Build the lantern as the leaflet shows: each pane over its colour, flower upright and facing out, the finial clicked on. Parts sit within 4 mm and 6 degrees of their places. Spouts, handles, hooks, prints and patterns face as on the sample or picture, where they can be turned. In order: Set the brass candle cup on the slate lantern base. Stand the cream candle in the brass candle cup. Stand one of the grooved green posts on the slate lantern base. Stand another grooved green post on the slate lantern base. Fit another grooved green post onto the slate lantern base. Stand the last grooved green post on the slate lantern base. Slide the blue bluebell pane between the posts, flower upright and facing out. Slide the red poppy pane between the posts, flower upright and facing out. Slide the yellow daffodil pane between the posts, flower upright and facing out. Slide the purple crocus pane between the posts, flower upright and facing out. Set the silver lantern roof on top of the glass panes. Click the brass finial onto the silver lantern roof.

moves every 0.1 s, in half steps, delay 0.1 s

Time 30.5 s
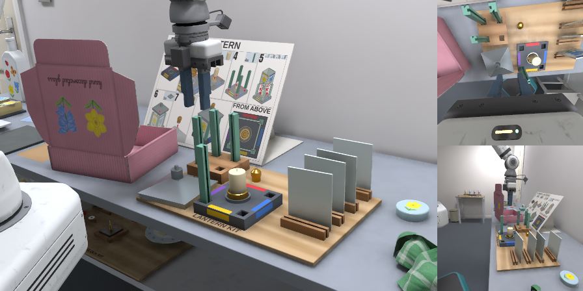C520 R487566491500600499576499435032e448444436

R492518604
R492530590
R495534562
R499534534
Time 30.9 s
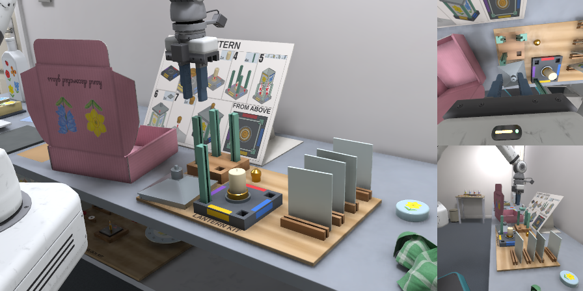C520 R486570513500600499576499435032e449453450

R500528512
R500520502
R500512500
R500508500
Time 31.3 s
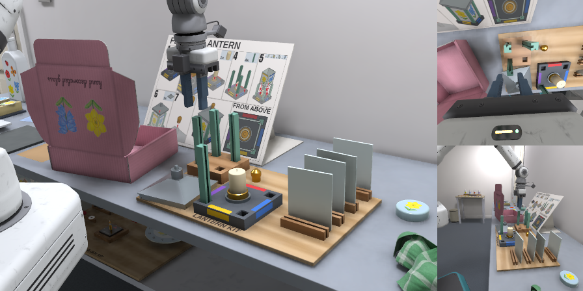C520 R485576518500600499576500435032e451458454

hold
hold
hold
R500514498
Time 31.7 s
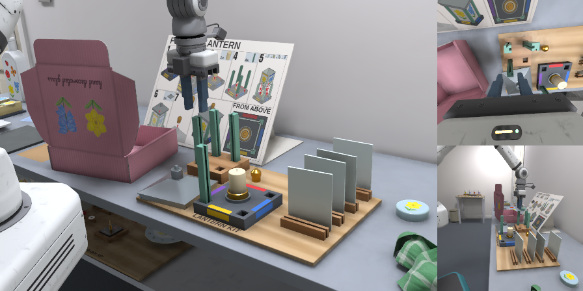C520 R485577518500600500576500435032e451458455

R500528498
R500536498
R500536500
R500530500
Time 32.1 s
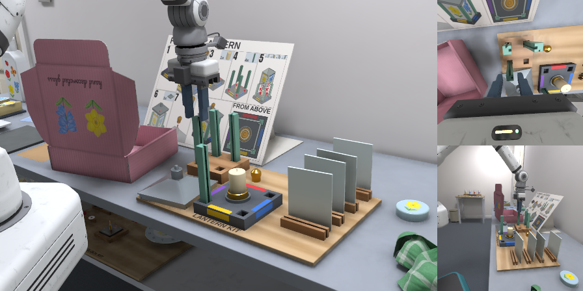C520 R485582518500600500576500435032e452461457

R500520500500500500468
R500512500
R500508500
R500504500
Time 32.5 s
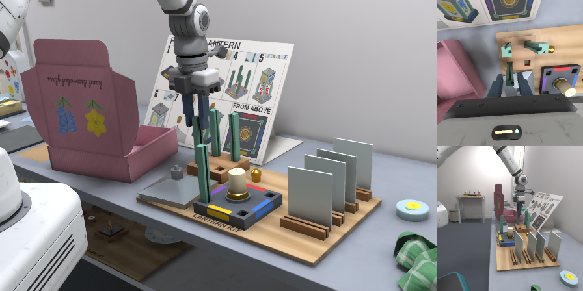C520 R485587518500600500576500435027e453463459

hold
hold
hold
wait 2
R500482500
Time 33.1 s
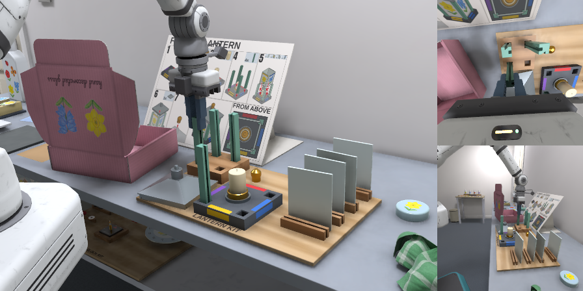C520 R485587518500600500576500435015e453464459

R500464500
R500446498500502500500
R502438494500510500500
R511438478500532500500
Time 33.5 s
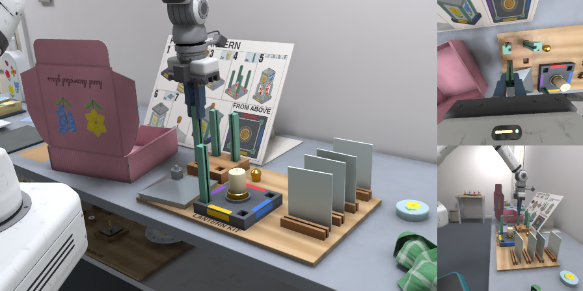C520 R485581518500600500576500435015e452460456

R523446461500554500500
R533462449500574500500
R535478441500586500500
R537488439500590500500
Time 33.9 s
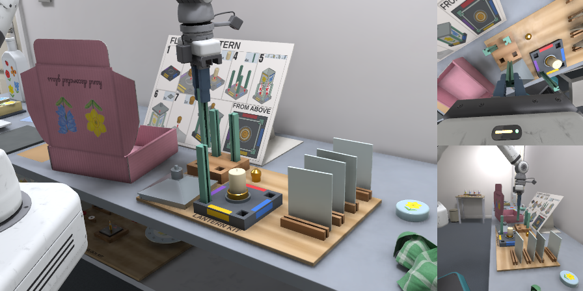C520 R491569509500600500540500408015e451453448

R537494439500592500500
R539502439500592500500
R537512439500590500500
R533524445500582500500
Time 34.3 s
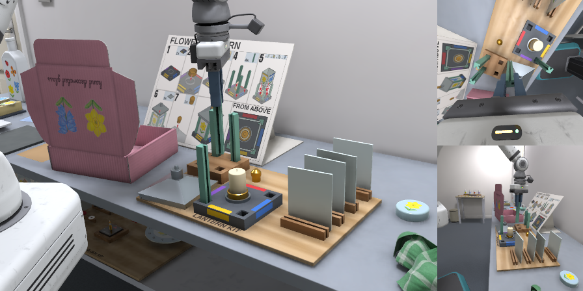C520 R499569496500600500474500404015e454449441

R529534455500568500500
R517540472498544500500
R508540486500520500500
R502530496500506500500
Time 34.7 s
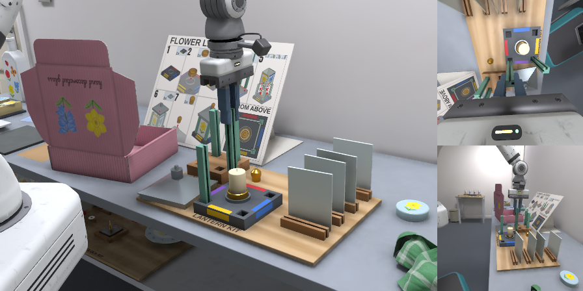C520 R503576488500600500436499423015e459450439

R502520500
R500512500
R500508500
hold
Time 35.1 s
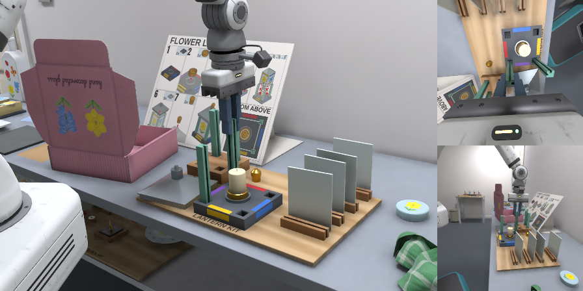C520 R504580488500600500435500424015e461453440

hold
hold
R500506500
R500514500
R500522500
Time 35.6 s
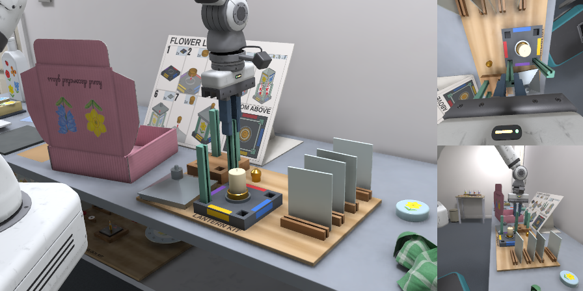C520 R504581488500600500435500424015e461453441

R500526500
R500530500
R500532500
R500530500
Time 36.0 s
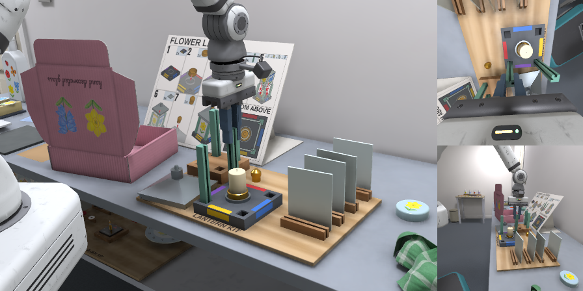C520 R504585488500600500435500424015e463456443

R500526500
R500528500
hold
hold
R498514500
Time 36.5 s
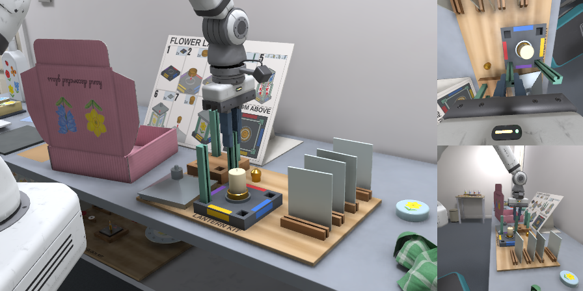C520 R504587488500600500435500424015e464457444

R498504500500500500512
R498502500
hold
hold
